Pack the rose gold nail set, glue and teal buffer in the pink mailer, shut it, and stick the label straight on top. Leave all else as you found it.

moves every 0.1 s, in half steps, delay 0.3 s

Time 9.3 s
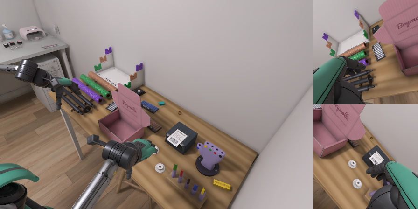C541 R491639336500600500542500591096t515488623i521606624m504606625r487607622l472604602e444599239 L408633405499600500459500409096t515512623i521394624m504394625r487393622l472396602e318602407

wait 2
Ri501500500r500489501l500498501
Ri502500500m501500500r500458494l502476507
Ri502500500m502500500r502437467l506446496
Rm502500500r503450447l507439468
Rr502477457l505462455
Rl501489465
Rl500500486
Rr500500498l501500497
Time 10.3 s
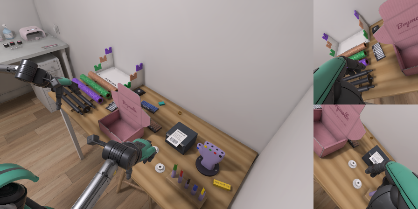C541 R491639336500600500542500591096t515488623i523606624m506606625r490540580l478541586e444599239 L408633405499600500458500409096t515512623i521394624m504394625r487393622l472396602e318602407

Rr500500498l501500498
Rr500500498 Li501500500r500511501l500502501
Rr500500498l500500498 Li502500500m501500500r500542494l502524507
Rr500500498 Li502500500m502500500r502563467l506554496
Rl500500499 Lr503551448l507561468
Rr500501499l500501499 Lr502523457l505538455
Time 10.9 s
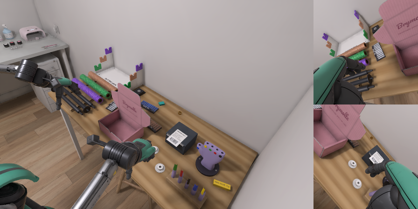C541 R491639336500600500542500591096t515488623i523606624m506606625r490539569l479538562e444599239 L408633405499600500458500409096t515512623i522394624m504394625r487401622l472398603e318602407

Rr500501499 Ll501510466
Ll500499484
Lr500500498
R499494498 L499494498r500499496l501500496
R499484498e508500494 L499482498e506506501
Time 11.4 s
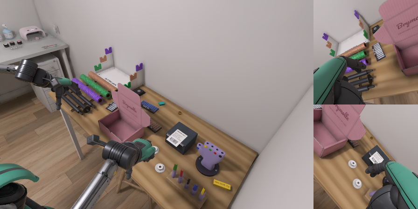C541 R491639336500600500542500591096t515488623i523606624m506606625r490540567l479539560e444599239 L408633405499600500458500409096t515512623i523394624m506394625r490461571l478461565e318602407

R499470498502500499500e515492490 L498468497502500499500r500500498e507502500
R499458498e517476489 L498456497r500500499e507490495
R497450495e516468492 L498450497e506482491
R498446497e517466493 L499446498e508478490
R500448500e515464494 L500450500e505472487
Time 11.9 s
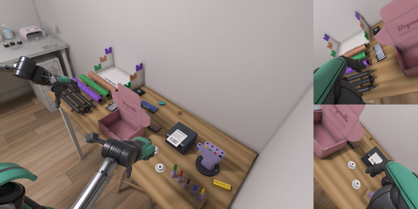C541 R491633335501600501541499591096t515488623i523606624m506606625r490540566l479539560e446597237 L408626405500600501458500409096t515512623i523394624m506394625r490460567l479461559e319601407

R501454502e514462495 L501456502e501470487
R500458500e511462495 L499460503e501470487
R500458500e509460496 L500458500e501470487
R498458501e509462496 L500458500e502470489
R500462500e508464497 L500462500e502472489
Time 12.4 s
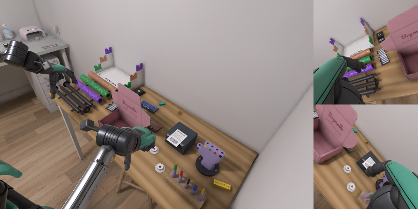C541 R490621335501600501542499591096t515488623i523606624m506606625r490540566l479539560e450587236 L408614405499600501458500409096t515512623i523394624m506394625r490460567l479461559e320594403

R500466500e508466497 L500464500e500474490
R500464500e508466497 L500464500e502474489
R499462503e508464497 L499462503e502472489
R499460503e509462499 L498462501e502474489
R500458500e509462499 L500460500e505474489
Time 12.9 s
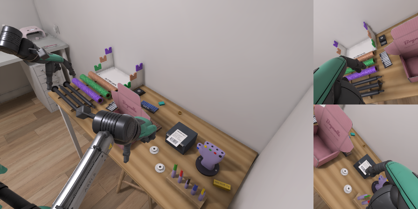C541 R490610335501600501542499591096t515488623i523606624m506606625r490540566l479539560e452578235 L408603405500600501458500409096t515512623i523394624m506394625r490460567l479461559e320586400

R500456500e507460500 L501458502e506474488
R500462500e507460500 L501462502e508480490
R499472503e507460500 L499470503e506484491
R501484502498500501500e504470499 L501484502498500501500e507498493
Le511510495
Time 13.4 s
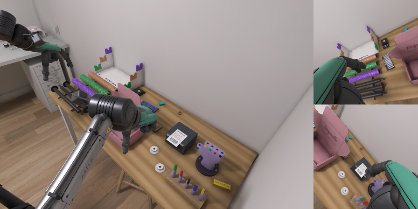C541 R490599335501600501542499591096t515488623i523606624m506606625r490540566l479539560e454568235 L408592405499600501458500409096t515512623i523394624m506394625r490460567l479461559e322580398

hold
L499498503
hold
hold
L499496498 B501499501
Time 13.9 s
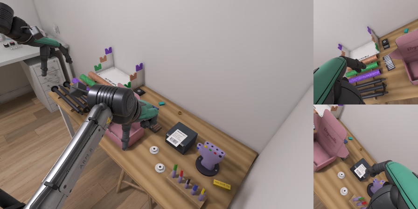C541 R491597336500600500542500591096t515488623i523606624m506606625r490540566l479539560e455564235 L408591405499600500458499409096t515512623i523394624m506394625r490460567l479461559e323581396

B505495507
R501498502 B512488518
B521480530
B528473540
B534467548
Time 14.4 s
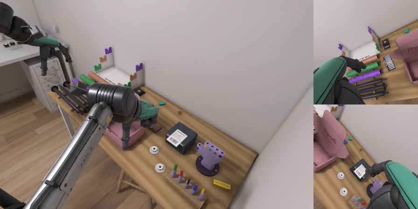C541 R491596339501600500539499592096t515488623i523606624m506606625r490540566l479539560e459564238 L407590407499600500460500408096t515512623i523394624m506394625r490460567l479461559e324581397

B539463555
B542462559
B542462559
B541462558
B538464554
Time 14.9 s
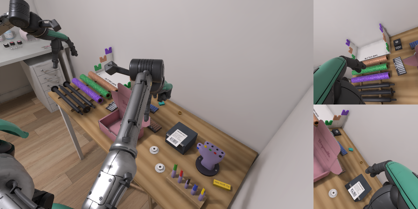C541 R506597375500600500522500597096t515488623i523606624m506606625r490540566l479539560e491564270 L411590427499600500477499403096t515512623i523394624m506394625r490460567l479461559e329581401

B534468549
R497498497 B528474540
B521480530
B513487518
B505495508
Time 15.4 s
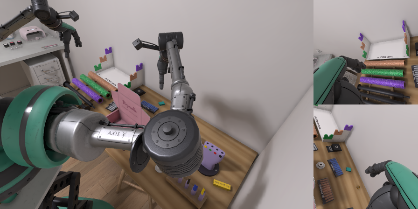C541 R512598412500600500505500600096t515488623i523606624m506606625r490540566l479539560e517564308 L410591447499600499495499400096t515512623i523394624m506394625r490460567l479461559e333581407

hold
hold
hold
hold
hold
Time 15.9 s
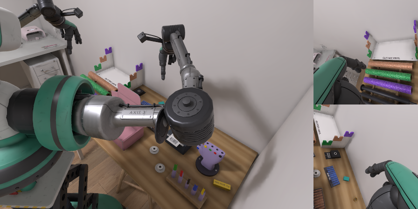C541 R512597422500600500500500600096t515488623i523606624m506606625r490540566l479539560e520564315 L408590451499600499499499400096t515512623i523394624m506394625r490460567l479461559e334580408

hold
hold
hold
hold
hold
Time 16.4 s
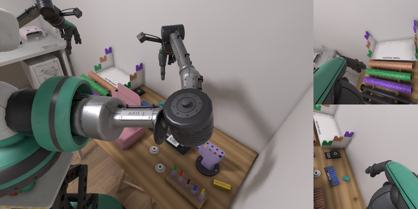C541 R512597422500600500501500600096t515488623i523606624m506606625r490540566l479539560e520564315 L408590452499600499499499400096t515512623i523394624m506394625r490460567l479461559e334581408

E490510
E466535
E436567
E413592
E407598
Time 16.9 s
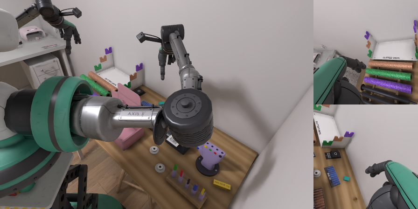C541 R512597422500600500500500600096t515488623i523606624m506606625r490540566l479539560e520564315 L408590451499600499499499400096t515512623i523394624m506394625r490460567l479461559e334580408

E421582
E451552
hold
hold
hold
